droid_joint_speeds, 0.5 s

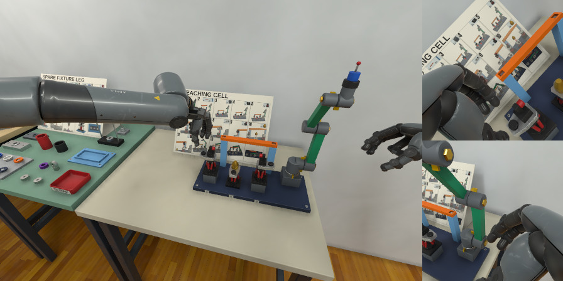R joints 35 58 -1 103 85 -81 33, 610 -263 262, -9 56 -82, 99 17 0, 53, tips 17 12 123, 27 82 125, 6 82 125, -13 40 66. L joints 107 79 -106 110 81 -44 48, 647 213 205, 2 0 -100, -98 21 -2, 35, tips 17 -21 124, 26 -73 125, 6 -72 125, -13 -40 66. Torso joints 538. Base. Head 17 33. Camera 135 25 553, 80 24 -55, 29 -96 0

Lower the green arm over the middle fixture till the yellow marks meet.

[0.14, -0.29, 0.29, -0.28, 0.38, 0.18, 0.43, 0.44, 0.000, 0.000, 0.000, 0.000, 0.000, 0.000, 0.000, 0.000, 0.000, 0.000, 0.000, 0.000, -0.30, 0.21, -0.04, -0.08, 0.12, 0.31, -0.55, 0.64, 0.000, 0.000, 0.000, 0.000, 0.000, 0.000, 0.000, 0.000, 0.000, 0.000, 0.000, 0.000, 0.000, 0.000, 0.000, 0.000, 0.00, 0.00]
